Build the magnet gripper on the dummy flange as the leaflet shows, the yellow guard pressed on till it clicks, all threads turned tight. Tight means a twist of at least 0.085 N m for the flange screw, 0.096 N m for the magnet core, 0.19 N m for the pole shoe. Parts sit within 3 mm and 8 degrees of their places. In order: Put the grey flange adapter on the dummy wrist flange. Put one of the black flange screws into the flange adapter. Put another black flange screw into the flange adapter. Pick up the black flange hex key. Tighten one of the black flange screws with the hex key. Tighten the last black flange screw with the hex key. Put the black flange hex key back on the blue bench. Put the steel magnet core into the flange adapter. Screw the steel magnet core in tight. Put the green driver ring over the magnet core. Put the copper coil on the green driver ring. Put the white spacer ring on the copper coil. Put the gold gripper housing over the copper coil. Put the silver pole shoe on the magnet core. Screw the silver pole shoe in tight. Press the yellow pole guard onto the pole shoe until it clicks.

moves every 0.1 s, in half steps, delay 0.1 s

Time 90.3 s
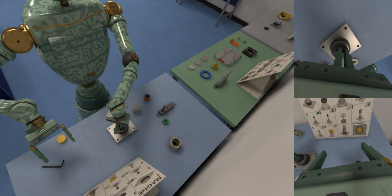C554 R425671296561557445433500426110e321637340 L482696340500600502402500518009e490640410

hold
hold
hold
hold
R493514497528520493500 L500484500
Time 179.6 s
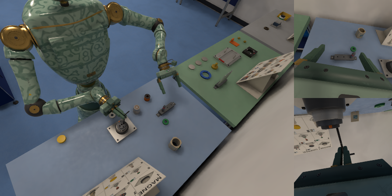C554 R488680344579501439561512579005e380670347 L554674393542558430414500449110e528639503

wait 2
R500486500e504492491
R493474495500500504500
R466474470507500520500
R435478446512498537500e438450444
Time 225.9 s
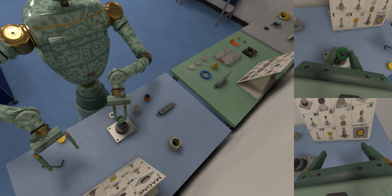C554 R430674290561557445433500426110e327627333 L484681341514570430402500481039e510660440

L500512500
hold
hold
hold
L497518501
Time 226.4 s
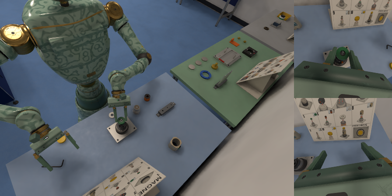C554 R430674290561557445433500426110e327627333 L484683341514570430402500481039e510660440

L497538501
L497546501
L497542501
L497534501
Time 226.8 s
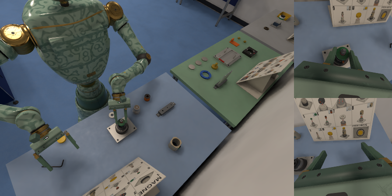C554 R430674290561557445433500426110e327627333 L484690341514570430402500481039e509663442

L497522501e492514505
L497512501
L497504501502502501516
L497502501
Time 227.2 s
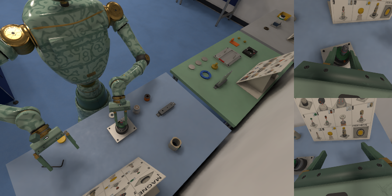C554 R430674290561557445433500426110e327627333 L484695341514570430402500481039e508665443

hold
hold
hold
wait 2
L498490510
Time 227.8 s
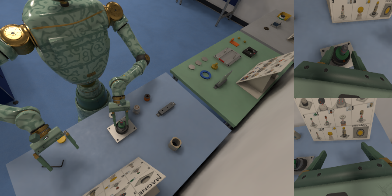C554 R430674290561557445433500426110e327627333 L484695341513571430402500481055e508665443

L496478522
L496464539
L499458553498498499510
L521476570496494499500
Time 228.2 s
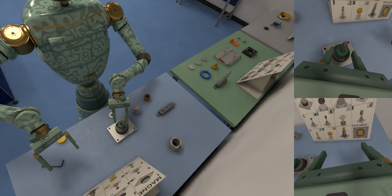C554 R430674290561557445433500426110e327627333 L483689347514570430402500481055e511664447

L544500581496492499510
L559514588494490500500
L564518592494488500511
L564520592494488498500
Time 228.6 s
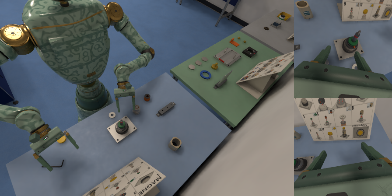C554 R430674290561557446433500425110e327627333 L492689366518567428403500475086e519664469

L562520592493490497510
L562520592493490497500
L564520592494490498510
L562520590494490498500
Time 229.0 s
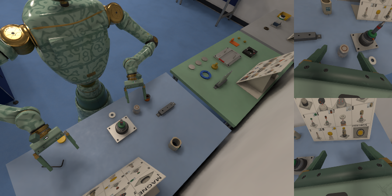C554 R430674290561557445433500425110e327627333 L506693386525563427406500467106e523656494

L558518586495490496504
L542512565497492497500
L528508540498496499500
L514506520498498499500
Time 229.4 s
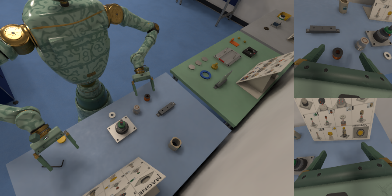C554 R430674290561557445433500426110e327627333 L517696402531561427408500461110e523646509

hold
hold
hold
hold
L503508493500500500484
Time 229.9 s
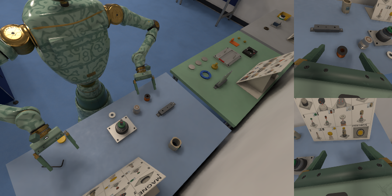C554 R430674290561557445433500426110e327627333 L518697403531560427408500461110e523646509

L506520485500500500460
L508534479500500500460
L510544474500500500480
L508542479
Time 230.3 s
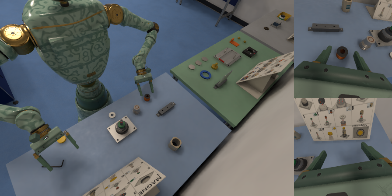C554 R430674290561557445433500426110e327627333 L519703400531560426408500461060e522651505

L504532489
L501518496
hold
hold
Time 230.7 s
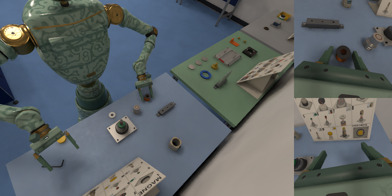C554 R430674290561557445433500426110e327627333 L521709397531560426408500461060e521654503

L500500500500500500460
L500500500500500500460
L500498500500500500460
L499498502500500500490
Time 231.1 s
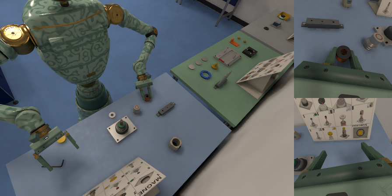C554 R430674290561557445433500426110e327627333 L521709397531560426408500461039e521654503

L499498502500500500490
L500498500500500500490
hold
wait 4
L498472499
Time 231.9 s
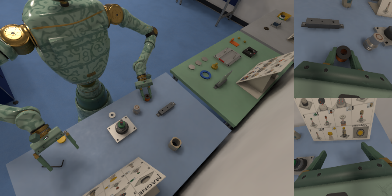C554 R430674290561557445433500426110e327627333 L521709397531560427408500461039e521654503

L493442495500502500500
L479420481500506500500
L464406465500508500500
L452410452500510500500
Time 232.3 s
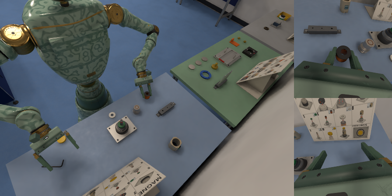C554 R430674290561557445433500426110e327627333 L518696394529560426407500463039e524650501

L440420443500512500500
L433434434500510500500
L427444428498510499500e490540400
L424456424498510499500e481540392
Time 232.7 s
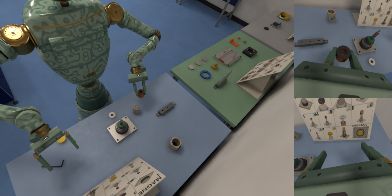C554 R430674290561557445433500426110e327627333 L504680381523561424404500471039e525656482

L421468425500510500500e475534390
L417478424499512502500
L423484426499510502500
L440490443500508500500
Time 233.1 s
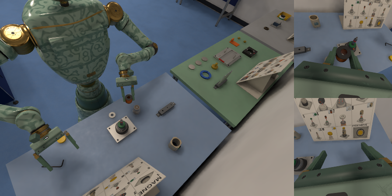C554 R430674290561557445433500426110e327627333 L487674364517561422402500479039e518662458

L461494466498506499500
L482498487
L495498496
hold
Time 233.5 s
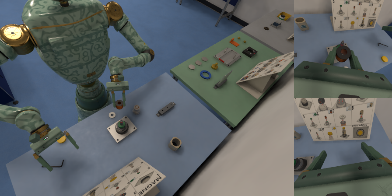C554 R430674290561557445433500426110e327627333 L480673357514560421402500482039e515662452

hold
hold
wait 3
L503498493
L504498482
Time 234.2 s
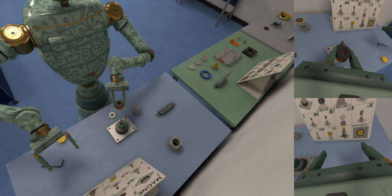C554 R430674290561557445433500426110e327627333 L480673356514560421402500482039e515662452

L507500464
L510500450503500499500
L512498445
L511498449
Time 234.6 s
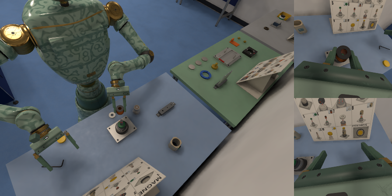C554 R430674289561557445433500426110e327627333 L483673346515561422402501482039e514660445

L510498463
L507502477
L502518490e492510499
L501536498e490518509
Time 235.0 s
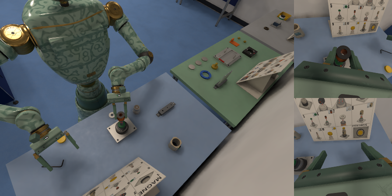C554 R430674290561557445433500426110e327627333 L484675340515561422402501482039e512659442

L499534502e494516511
L499524504e495510507
L499510502e499504504
hold
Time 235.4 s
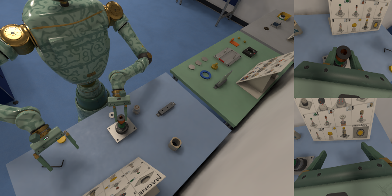C554 R430674289561557445433500426110e327627333 L484681340515561422402501482039e511662443

hold
L499522502
L499546502
L499546502
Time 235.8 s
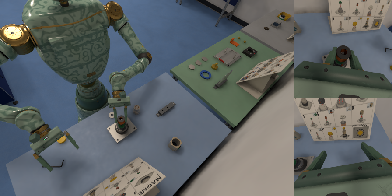C554 R430674290561557445433500426110e327627333 L484686340515561422402501482039e510663444

L499532502
L499518504
L499506502501500498516
hold
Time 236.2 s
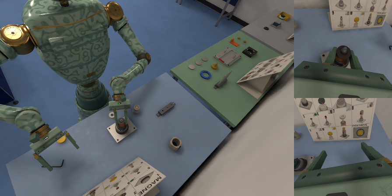C554 R430674290561557445433500426110e327627333 L484691340515561422402501482055e510665445

hold
hold
L499498502
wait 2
L498490512
L495480526
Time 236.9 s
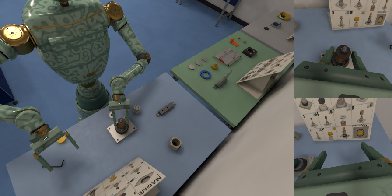C554 R430674290561557445433500426110e327627333 L484691340515561422402501482055e510665446

L492468544
L484466558499502502524
L466498568497506501500
L449536573497510501535
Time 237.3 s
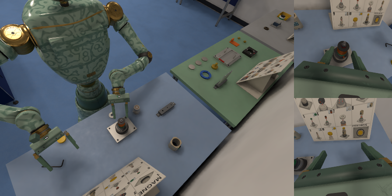C554 R430674290561557445433500426110e327627333 L481685351514560421401501483079e513666454

L440552576498512499500
L439554571498512499508e483536562
L454542555497510501500
L470528536497506501500
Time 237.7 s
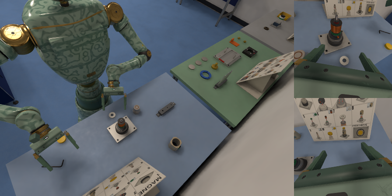C554 R430674290561557445433500426110e327627333 L468696367507559420400500492109e510673466

L485514518
L495504507
hold
hold
